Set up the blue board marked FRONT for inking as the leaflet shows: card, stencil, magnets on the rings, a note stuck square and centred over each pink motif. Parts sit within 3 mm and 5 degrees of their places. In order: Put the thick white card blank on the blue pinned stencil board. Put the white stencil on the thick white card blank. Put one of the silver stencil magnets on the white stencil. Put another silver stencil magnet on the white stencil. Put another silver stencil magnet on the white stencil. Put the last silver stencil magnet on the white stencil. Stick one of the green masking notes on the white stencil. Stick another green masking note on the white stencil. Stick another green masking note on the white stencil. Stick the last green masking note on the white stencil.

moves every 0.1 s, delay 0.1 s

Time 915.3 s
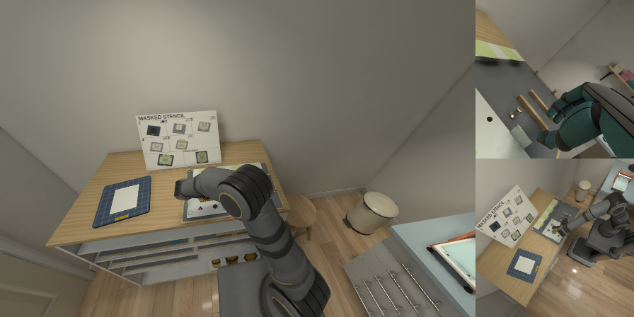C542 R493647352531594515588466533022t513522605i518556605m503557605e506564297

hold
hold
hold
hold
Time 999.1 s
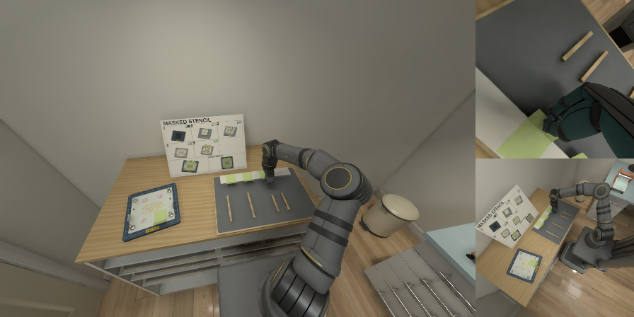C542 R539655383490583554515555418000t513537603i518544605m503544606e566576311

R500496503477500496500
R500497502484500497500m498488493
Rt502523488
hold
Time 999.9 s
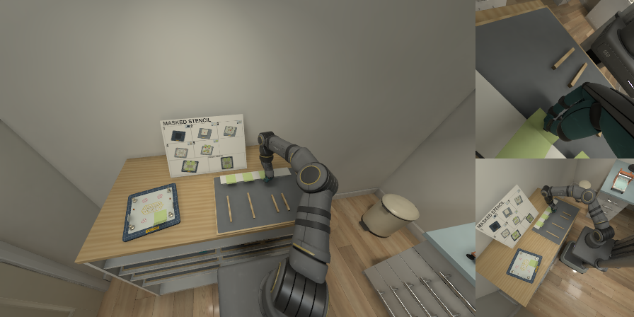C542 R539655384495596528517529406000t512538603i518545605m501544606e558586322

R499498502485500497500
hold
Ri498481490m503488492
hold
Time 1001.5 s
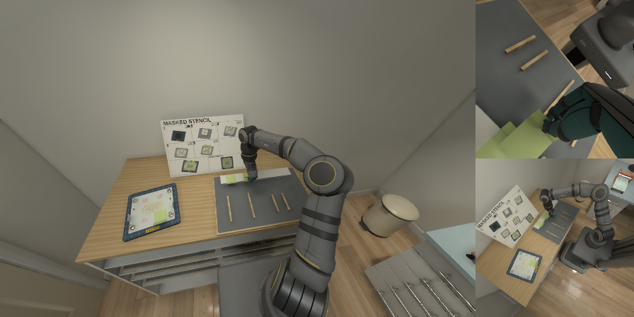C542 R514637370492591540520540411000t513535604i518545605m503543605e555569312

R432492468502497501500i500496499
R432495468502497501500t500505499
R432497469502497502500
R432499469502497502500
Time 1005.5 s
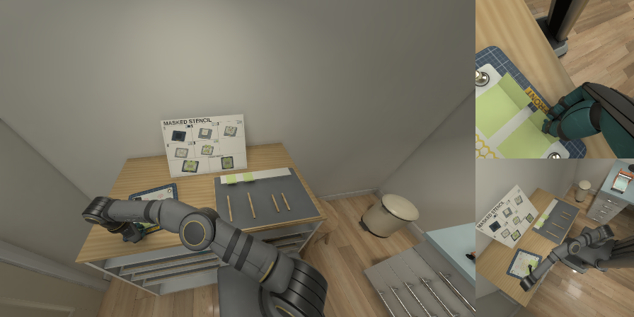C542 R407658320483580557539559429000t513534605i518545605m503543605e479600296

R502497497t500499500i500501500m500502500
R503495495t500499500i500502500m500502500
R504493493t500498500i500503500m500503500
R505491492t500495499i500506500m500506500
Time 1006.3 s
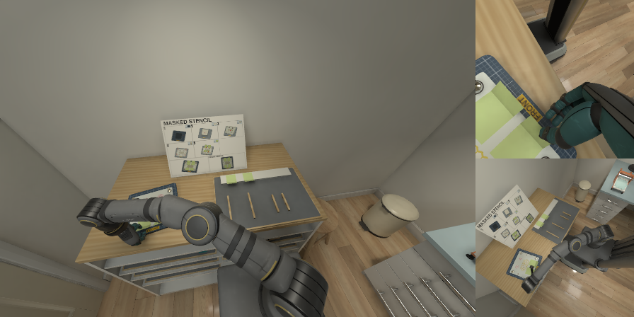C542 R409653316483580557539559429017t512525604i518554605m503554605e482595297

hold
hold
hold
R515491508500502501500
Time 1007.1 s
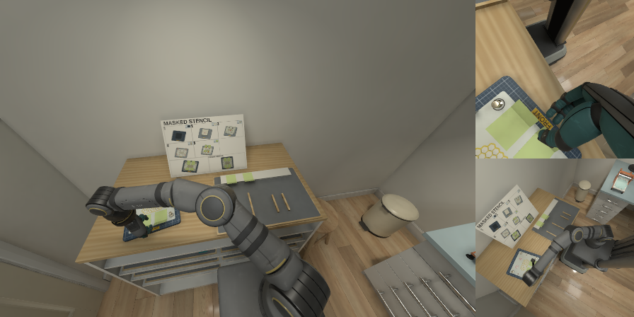C542 R419645321483579558535560428019t512524604i518555605m503555605e490585304

R570482536501505502500
R572486537501505501500
R572489537500504501500
R572492538500504501500
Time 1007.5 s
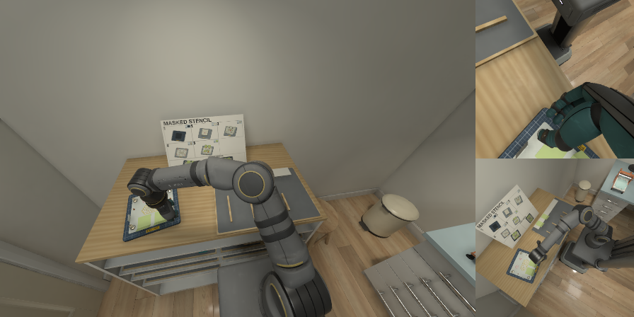C542 R443639333484578561530563428019t512524604i518555605m503555605e512570310

R572495538500504501500
R572497538501504501500
R572500537501504501500
R572502537501504502500
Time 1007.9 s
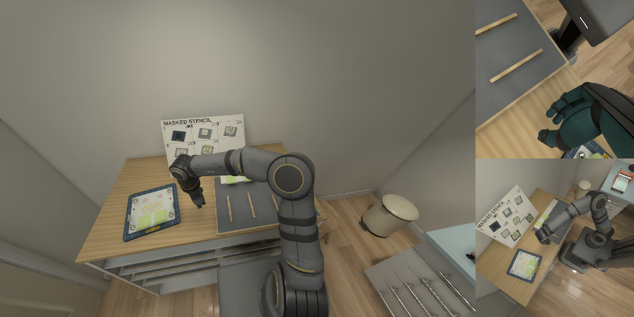C542 R467638346485577562525564427019t512524604i518555605m503555605e531562307

R572505537501504502500
R571507537501504502500
R570510537501504501500
R569514536501505501500
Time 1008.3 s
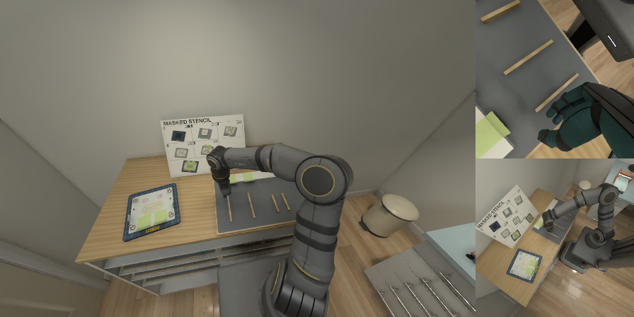C542 R494640361486576564520565427019t512524604i518555605m503555605e547559301

R567518535501505502500
R559520530502505502500
R547519524502504502500
R529513515
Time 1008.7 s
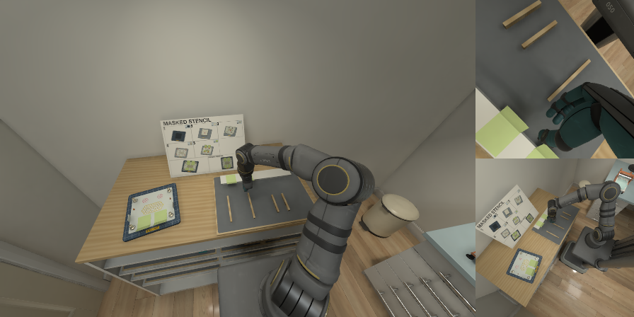C542 R513646371487575565514566427019t512524604i518555605m503555605e554561301

hold
R503502502
hold
hold
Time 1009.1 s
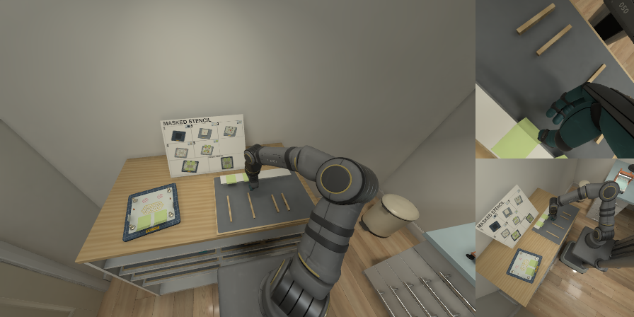C542 R518648373488574566513567427019t512524604i518555605m503555605e557562302

hold
R500506505t500502500i500498500m500497500
R499512510t500503500m500499500
R498516514t501507498i499496499m500498499
R498515514t500501500i500499500m500499500
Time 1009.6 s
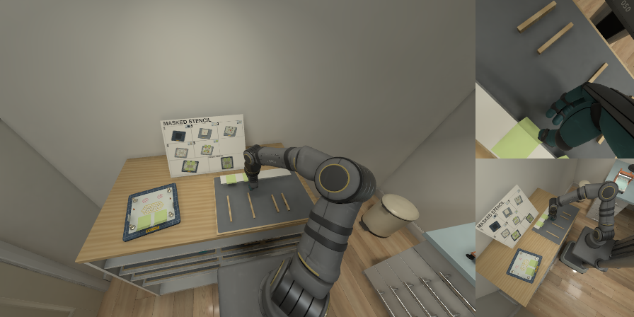C542 R518651375488574566513567427016t513526604i518554605m503554605e557565306

R498512511500501500500t500503499i500498499m500498499
R499509508t500504499i500497499
R499506505t500499500i500501500m501500500
Rt500502500i500499500m500499500
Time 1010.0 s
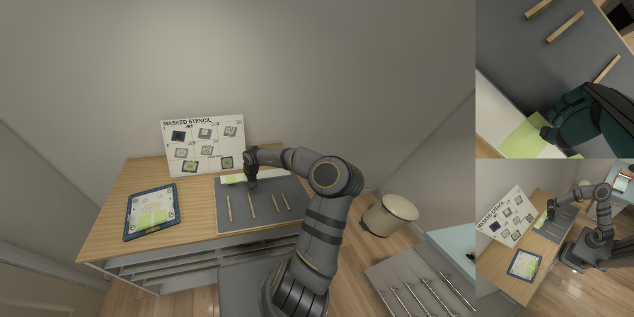C542 R517655379489574566512567427009t513530603i518551604m503552604e557568309

Rt500502500i500499500m500499500
hold
Rt500496501i500502501m500501501
Rt500498501i500501501m500499501
Rt500501501i500498501m500496501
Ri500496500m500495500
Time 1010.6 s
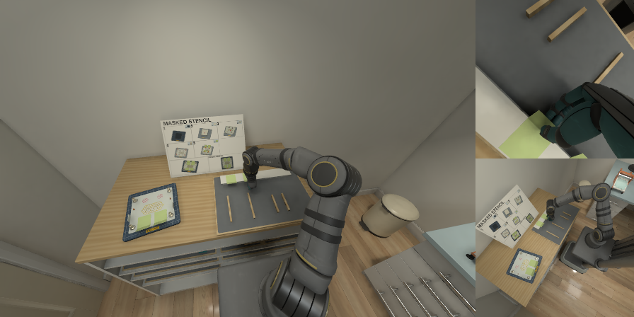C542 R517655379489574566512567427010t513529604i518551605m503551605e557568310

Rt500504500i500495500m500494500
Rt500504500i500495500m500494500
Rt500504500i500495500m500495500
R500499500499500500500t500504500i500495500m500499500
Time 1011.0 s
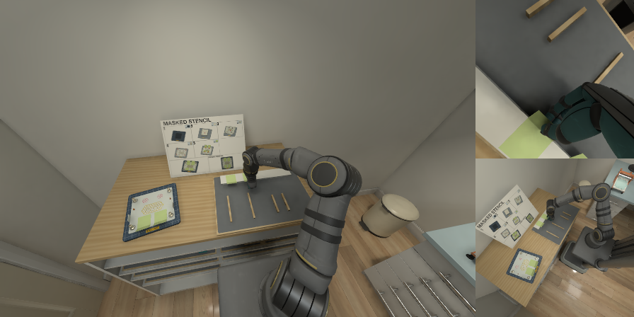C542 R517655379489574566512567427001t513533604i518547606m503545606e557568310

R500498502492500499500t500505498i500496498m500497498
R500497503484500497500t501515493i499490495m501493496
R500497504478500496500t503524487i498484491m501489494
R500496504476500496500t503525486i498482490m501489493
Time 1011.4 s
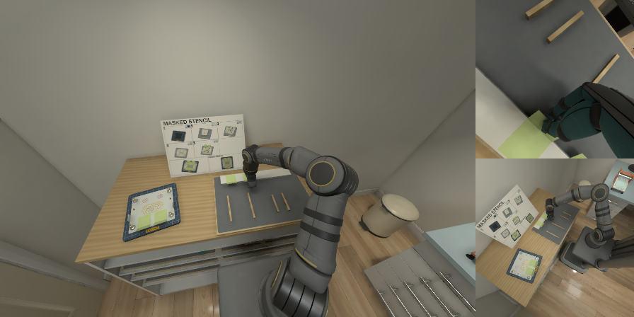C542 R517655379490581557514558420000t513536604i518544605m503544606e555573314

R500496503475500496500t503524487m501488493
R500496503477500496500t503523488i498481490
R500496502484500497500
hold
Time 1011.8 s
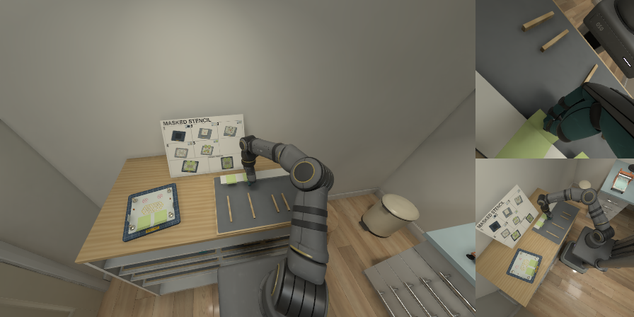C542 R517655380494595532516532407000t513537603i517544605m503544606e549583323

hold
hold
hold
hold
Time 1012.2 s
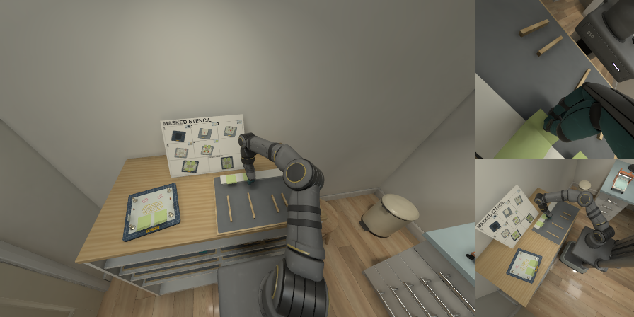C542 R517654380495596528516529406000t513537603i517544605m503544606e548584324

R500500500
R500497499t503517492i500485493m501491495
R501491497502500500500t502512495i500488495m501492496
R501483495504500501500t502509496i501490496m501493497
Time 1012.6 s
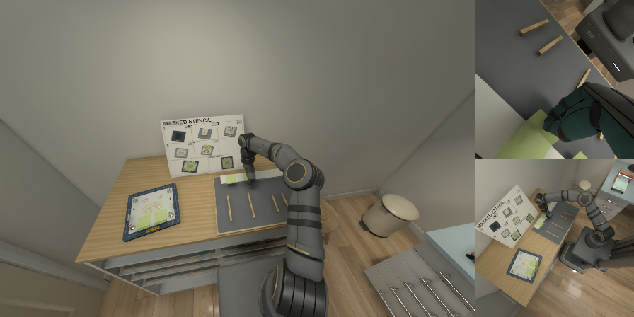C542 R517654380495596529516529406000t513537603i516544605m503544606e548584324

R502477493505500501500t502507497i501491496m501494497
R501472493505500501500t500506498i499492497
R501469495t500506498i499494498m500495498
R501473497502500501500t500506498m500496498
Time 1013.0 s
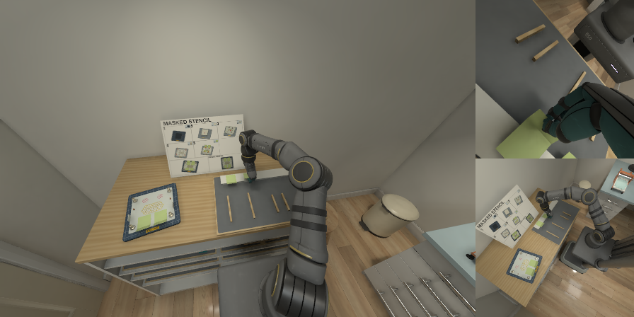C542 R518647378494594533516534407000t513535604i518544605m503543605e550578320

R501483499m500497499
Rt500506498
R500499500500500500500i500495498
Rt500505498
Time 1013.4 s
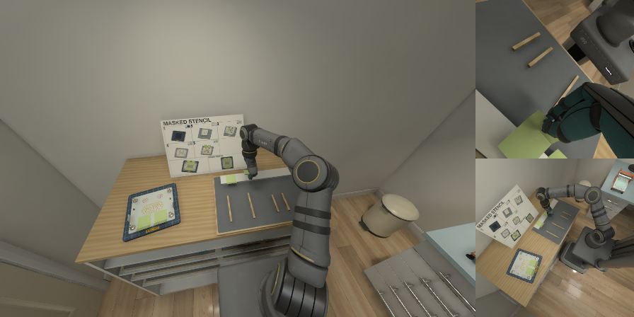C542 R518640377494593535516536408000t513535604i517544605m503543606e551574317

R500500500
B500503500
Ri499496498m501498498 B501510500
B502522500
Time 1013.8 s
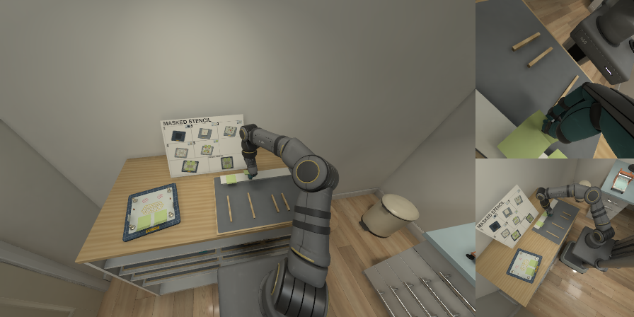C542 R518640377494593535516536408000t513534604i518544605m503543606e551574317

Rt500505499 B503535500
B504546500
B504555500
B505562501
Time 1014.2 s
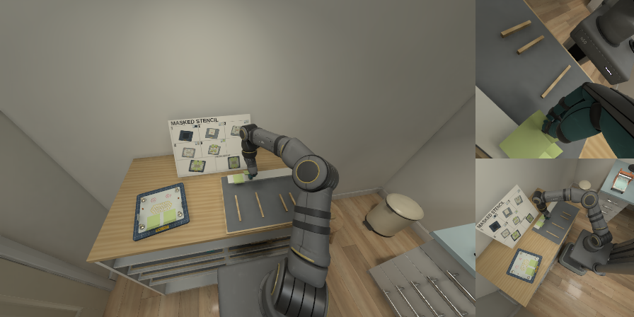C542 R518640377494593535516536408000t513534604i517544605m504543605e550574317

B505568501
B506571500
B506572500
B506570500
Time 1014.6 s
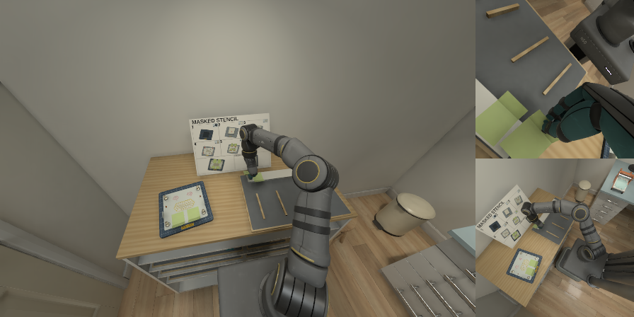C542 R518640377494593535516536408000t513535604i517544605m504543605e551574317

B506567501
B505561500
B504553500
B503542500
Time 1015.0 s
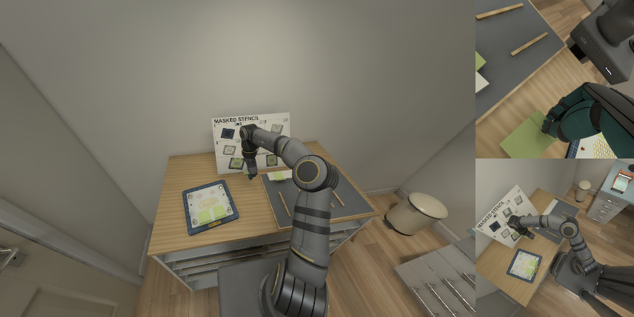C542 R518640377494593535516536408000t513535604i517544605m504543605e549574317

B503531501
B502520500
hold
hold
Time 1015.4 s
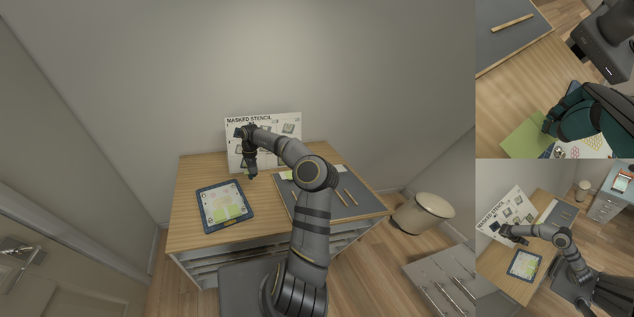C542 R518640377494593535516536408000t513535604i517544605m504543605e551574317

hold
hold
hold
hold
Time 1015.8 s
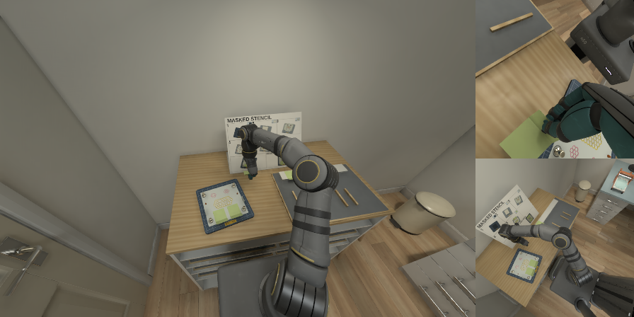C542 R518640377494593535516536408000t513535604i517544605m504543605e551574317

hold
R499498500500492501500
R498496500500484502500
R496495500499475502500
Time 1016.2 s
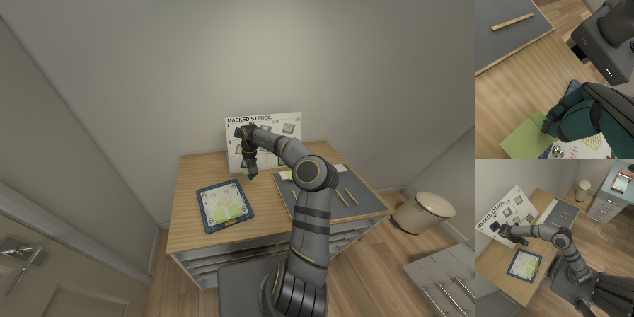C542 R517640377490593535522536409000t513535604i517544605m504543605e551574317

R495495501499470503500
R492495501499467503500t500505498m500498499
R492495502499466503500
R491496501499466503500
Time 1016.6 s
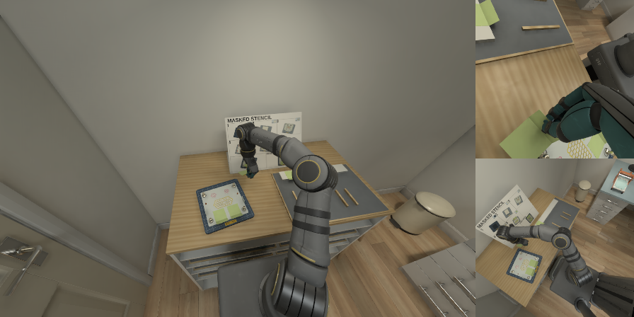C542 R515639377477593528549536420000t513535604i517544605m504543605e551574317

R491496501499466503500
R490497501499466504500
R489497502500466503500
R488499502500466503500
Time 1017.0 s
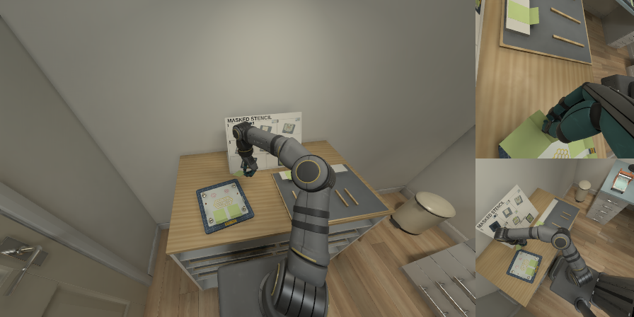C542 R511637377463592513577538449000t513535604i517544605m503543605e550575318

R487500502500466503500
R487500502499466504500
R487501502499466504500
R487501502499466504500
